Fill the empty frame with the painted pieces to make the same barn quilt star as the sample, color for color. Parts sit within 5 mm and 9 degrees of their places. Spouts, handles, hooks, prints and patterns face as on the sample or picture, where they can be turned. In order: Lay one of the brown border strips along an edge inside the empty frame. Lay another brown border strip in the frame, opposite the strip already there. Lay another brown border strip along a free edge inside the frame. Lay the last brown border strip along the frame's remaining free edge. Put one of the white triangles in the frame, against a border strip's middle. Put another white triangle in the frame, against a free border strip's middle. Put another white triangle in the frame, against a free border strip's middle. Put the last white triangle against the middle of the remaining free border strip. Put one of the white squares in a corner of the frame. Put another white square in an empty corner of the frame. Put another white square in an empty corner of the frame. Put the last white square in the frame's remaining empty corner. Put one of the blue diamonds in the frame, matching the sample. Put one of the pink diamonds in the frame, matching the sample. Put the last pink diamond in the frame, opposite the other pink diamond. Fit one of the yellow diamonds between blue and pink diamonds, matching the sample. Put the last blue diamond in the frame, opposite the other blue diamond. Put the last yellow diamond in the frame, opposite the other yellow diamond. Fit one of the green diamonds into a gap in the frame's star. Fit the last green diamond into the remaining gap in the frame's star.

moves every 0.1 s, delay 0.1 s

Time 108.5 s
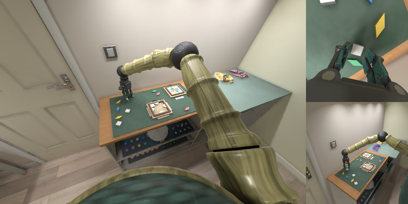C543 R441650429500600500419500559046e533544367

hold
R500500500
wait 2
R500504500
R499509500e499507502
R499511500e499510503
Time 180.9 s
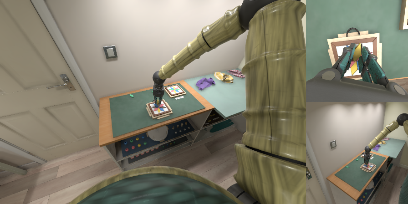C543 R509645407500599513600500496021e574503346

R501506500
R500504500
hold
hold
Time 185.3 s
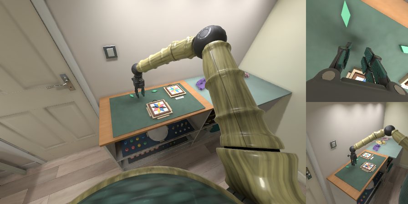C543 R469646428501600499588500547038e550532365

R459504522501485500500e462529506
R474506514501490501500e475521504
R487507507501495501500e488513502
R496507503
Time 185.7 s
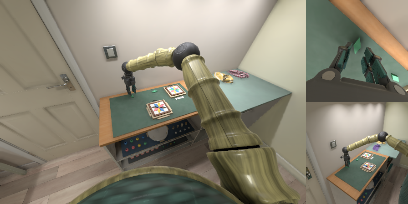C543 R447648439500600499572501569038e534545368

R500505501
R500502500
R500500500
hold
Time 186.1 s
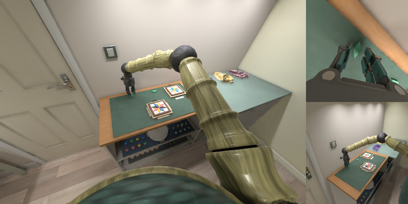C543 R446650440500600499571500570038e532547368

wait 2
R500504500501500500495
R500509500
R500512500
R500511500
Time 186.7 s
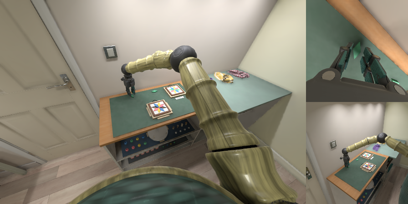C543 R446651440500600500571500570033e532548368

R500508500
R500506500
hold
hold
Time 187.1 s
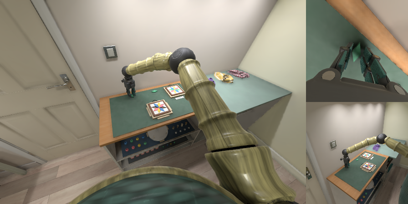C543 R446655440500600500571500570033e531550369

R499500499500500500484
hold
hold
hold
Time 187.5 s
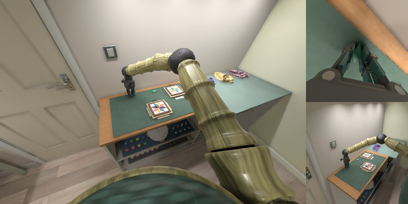C543 R446656440500600500571500570021e531550369

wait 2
R500494500
R500488500
R501482499
R503478497500499500500e508488498
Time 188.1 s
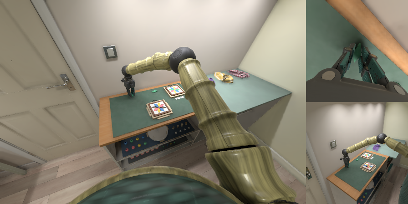C543 R446654440500600500571500570021e532549368

R511479492500496500500e520484498
R522484484499492501500
R535490475500486503500
R544497467500482503500
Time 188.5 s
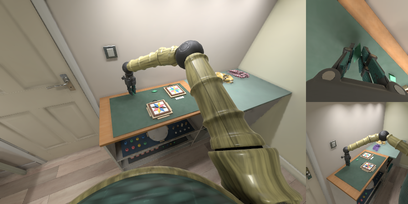C543 R451646436499600501567500574021e540541367

R550499462500480503500e565481492
R552500461500479503500e568486490
R553501460500479503500e568490487
R553500460500479503500e566493484
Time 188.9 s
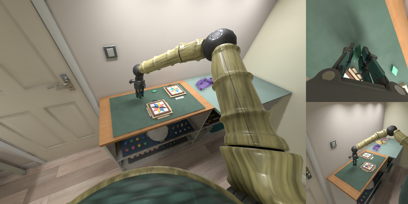C543 R469644423495600501546501589021e567532364

R551500461501479503500e564496481
R547501464501481503500e559499480
R538503471500485502500e546502484
R527505479500489501500e532504489
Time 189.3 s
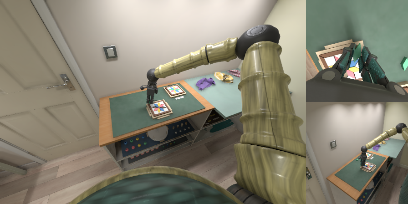C543 R493644405488599502513500599021e595529356

R514507489500494500500
R506507496500498500500
R502506499
R500504500
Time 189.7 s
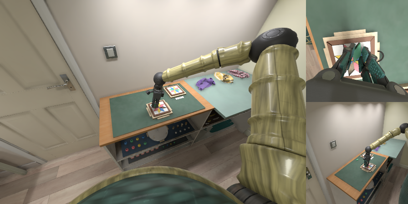C543 R501647399487599500503500600021e604531352

hold
hold
hold
R500500500
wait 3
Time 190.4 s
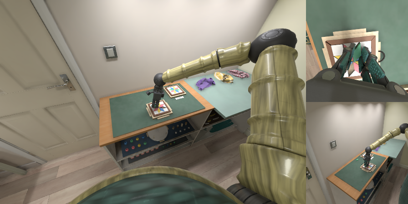C543 R502648399487599500503500600021e604531353

hold
R499501499
R499503499500499500500
R499504500
R500503500
R502501499
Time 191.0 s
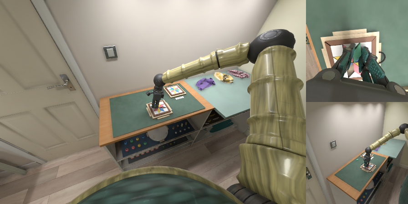C543 R501650399487599500502500600021e603532353

R503500499
R503500500
R501501500500500499500
R499501500500500497500
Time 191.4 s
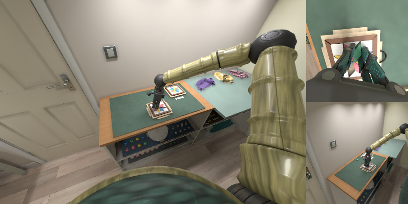C543 R503650399487599500502500600021e604532353

R498502500500500495500
R498502500500500493500
R498501500500500493500
R498501500500500493500
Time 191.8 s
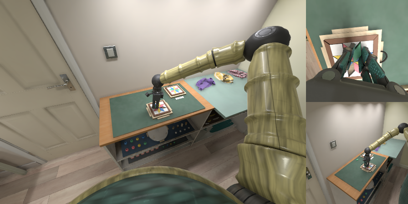C543 R502651399495600500502500600021e599530354

R498501499
R498500500500500498500e497501501
R500499500500500499510
R500500500500500500505
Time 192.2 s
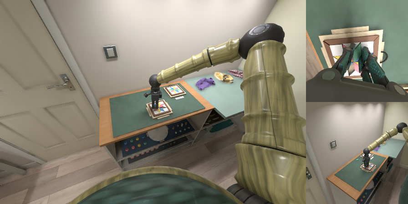C543 R501651399500600500502500600021e594528356

hold
hold
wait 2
R500496500500500500512
R500492501
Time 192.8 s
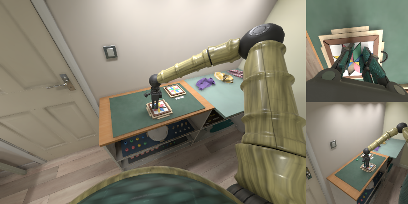C543 R501651399500600500502500600026e594528356

R500488507
R500488516500498500500
R499492534500496500500e496509506
R499497550500494500500e491518512
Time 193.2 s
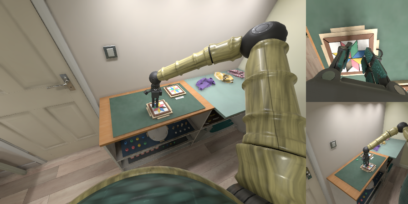C543 R501646402500600500500500600038e594527355

R500500562500492500500e485522515
R500500568500491500500e480526517
R500499570501491500500e476529518
R500500568501492500500e472529518
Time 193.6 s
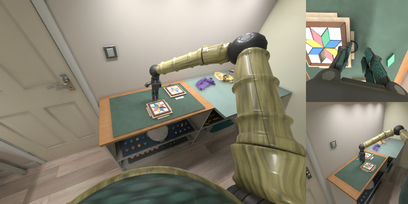C543 R501646428500600499489501599038e588537361

R500502560501493500500e472528516
R500504550501494500500e473525513
R500506532502496500500e482518508
R499507516502498500500
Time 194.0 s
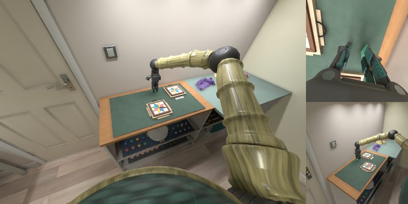C543 R501646451500600498479501598038e576549368

R500506506
R500505501
hold
hold
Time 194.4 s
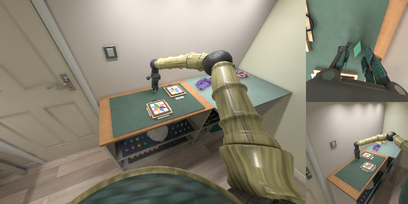C543 R501649458500600500477500597038e573553369

hold
hold
hold
R499504500500499499495
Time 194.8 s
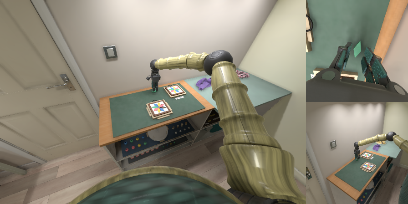C543 R501649458500600500477500597038e573552369

R498509500
R498512500500500500500
R499511500
R500508500
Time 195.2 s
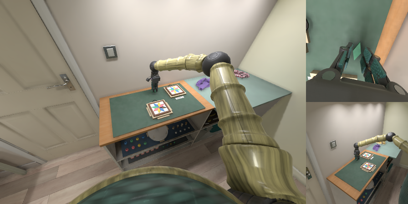C543 R501653458500600500476500597033e572554370

R500506500
R499503500
hold
R500499500500500500484
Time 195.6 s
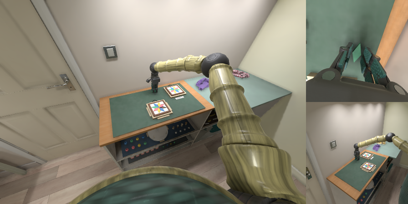C543 R500656458500600500476500597033e572556370

hold
hold
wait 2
R499500499500500500496
hold
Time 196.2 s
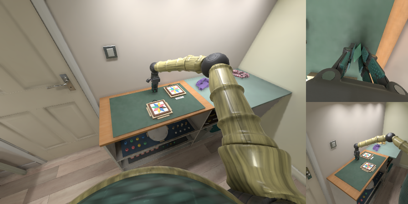C543 R500656458500600500476500597021e571556370

hold
R500500500
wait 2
R500494500
R500487499
R500480498e505491497
R501477494e508488496
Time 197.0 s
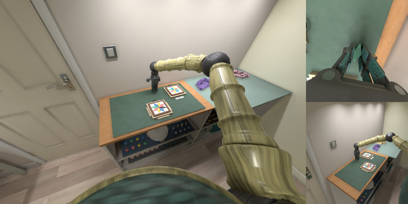C543 R500653458500600500476500597021e572554370

R505480482500502499500e514481494
R509485468500504498500e522475490
R513492452500506497500e529471485
R517497441499507496500e532470482
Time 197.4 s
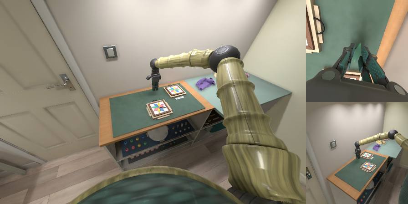C543 R503645451502600501479500598021e579546366

R518500434499507496500e532470480
R518499433499508496500e529470479
R519500433499508496500e525473480
R518500436499508496500e522476481
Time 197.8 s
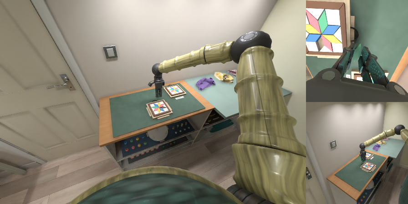C543 R510644424507600501490500599021e592532358

R515502446499506496500e516483485
R511504460499504497500e510489490
R506507477499503498500e504496496
R502507491
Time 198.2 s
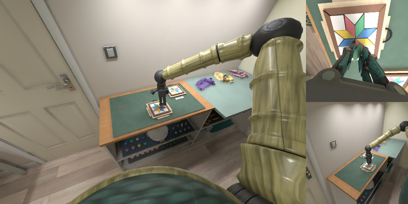C543 R517645400512599500499500600021e600524351

R500506497
R500504499
R500502500
hold
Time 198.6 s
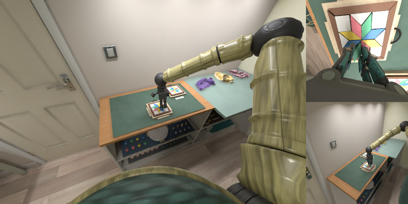C543 R518648398513599500500500600021e600524351

hold
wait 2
R500501500
hold
R501502500
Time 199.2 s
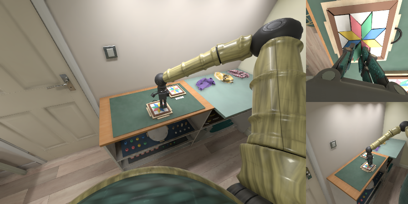C543 R518648398513599500500500600021e600524351

R500503500
R499503500
R496502501
R495501500
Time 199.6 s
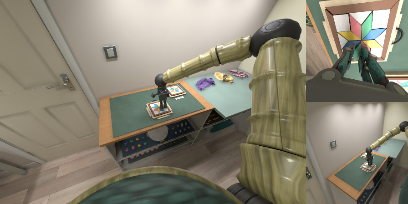C543 R518649398513599500500500600021e600525352

R496500500
R498500500500500501500
R500501500500501503500
R501503499501500505500
